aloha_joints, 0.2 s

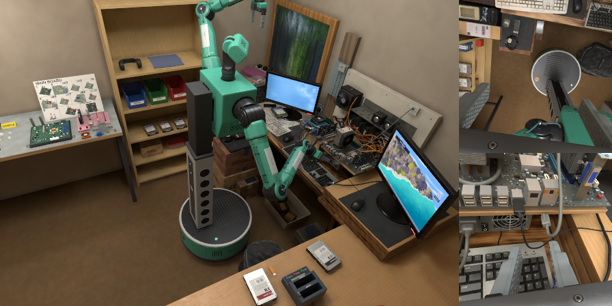R joints 2 41 -21 120 -7 -67 34, 578 -361 948, 80 -25 -55, -7 -94 33, 34. L joints -5 140 46 87 -34 115 -145, 391 314 1586, 0 0 -100, 0 -100 0, 110. Torso joints 748. Base. Camera -584 -1286 2068, 36 68 -64, 90 -43 5
[-0.095, 2.449, 0.802, 1.523, -0.598, 2.010, -2.524, 1.00, 0.040, 0.707, -0.361, 2.087, -0.114, -1.169, 0.592, 0.30, 0.748, 0.000, 0.000, 0.000]

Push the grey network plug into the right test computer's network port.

[-0.095, 2.449, 0.802, 1.523, -0.599, 2.010, -2.524, 1.00, -0.006, 0.762, -0.259, 2.097, 0.065, -1.079, 0.639, 0.30, 0.748, 0.000, 0.000, 0.000]
